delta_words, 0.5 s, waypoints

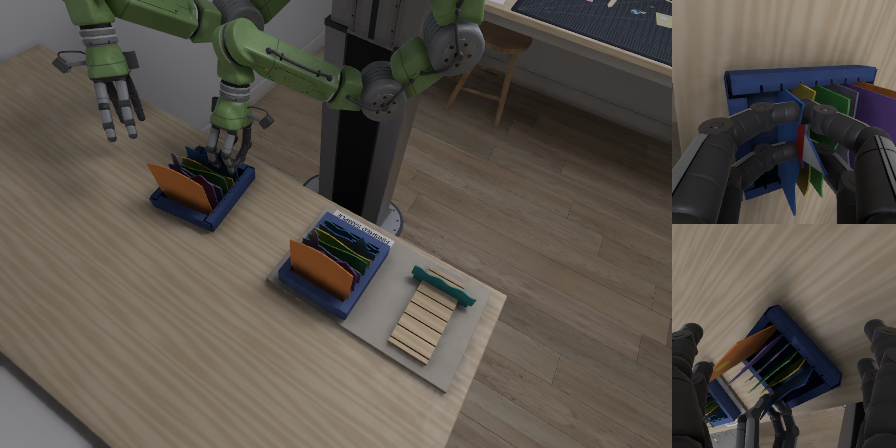R -392 595 637, 12 89 -45, -27 47 84, 126, tips 19 -74 147, 18 74 147, -18 74 147, -18 -74 147. L -196 683 625, -16 92 -35, -38 -38 -84, 0, tips 18 17 147, 18 5 138, -18 5 138, -18 17 147. Base. Camera 1574, 5 82 56, 100 -6 0

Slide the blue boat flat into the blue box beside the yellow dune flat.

R tipaway 0t500500500i500500500m500500500r500499500 L down 8 away 1 tipaway 0t500494498i500504497m500503498r500494498 B500500500
